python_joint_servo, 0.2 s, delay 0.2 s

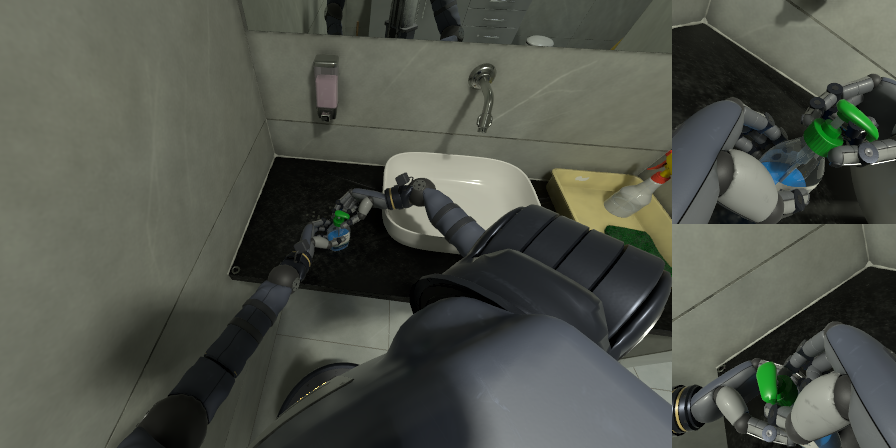R joints -13 36 13 91 105 -62 -10, 433 -306 887, -2 88 -47, 100 3 0, 12, tips 15 29 124, 15 68 125, 7 44 67, -9 40 60, -21 40 54. L joints 28 -7 -70 58 37 -4 64, 437 -299 832, -19 -91 -37, -98 21 -1, 37, tips 16 -19 125, 20 -71 126, 4 -72 125, -12 -72 121, -28 -64 109. Torso joints 764. Camera 107 -44 1465, 46 -35 -82, -61 -79 0
right.servo_j([-0.219, 0.630, 0.228, 1.589, 1.828, -1.076, -0.177])
right.gripper.move(0.012)
right.move_thumb(0.015, 0.029, 0.124)
right.move_index(0.015, 0.068, 0.125)
right.move_middle(0.007, 0.044, 0.067)
right.move_ring(-0.009, 0.040, 0.060)
right.move_little(-0.021, 0.040, 0.054)
left.servo_j([0.487, -0.128, -1.222, 1.018, 0.641, -0.063, 1.111])
left.gripper.move(0.037)
left.move_thumb(0.016, -0.019, 0.125)
left.move_index(0.020, -0.071, 0.126)
left.move_middle(0.004, -0.072, 0.125)
left.move_ring(-0.012, -0.072, 0.121)
left.move_little(-0.028, -0.064, 0.109)
torso.move(0.764)

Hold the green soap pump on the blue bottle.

right.servo_j([-0.396, 0.532, 0.297, 1.793, 1.662, -0.776, 0.028])
right.gripper.move(0.000)
right.move_thumb(0.020, 0.063, 0.108)
right.move_index(0.021, 0.032, 0.109)
right.move_middle(0.007, 0.044, 0.063)
right.move_ring(-0.009, 0.041, 0.057)
right.move_little(-0.021, 0.041, 0.051)
left.servo_j([0.488, -0.130, -1.224, 1.010, 0.642, -0.063, 1.111])
left.gripper.move(0.023)
left.move_thumb(0.018, -0.058, 0.111)
left.move_index(0.020, -0.046, 0.118)
left.move_middle(0.005, -0.060, 0.122)
left.move_ring(-0.012, -0.068, 0.120)
left.move_little(-0.027, -0.064, 0.109)
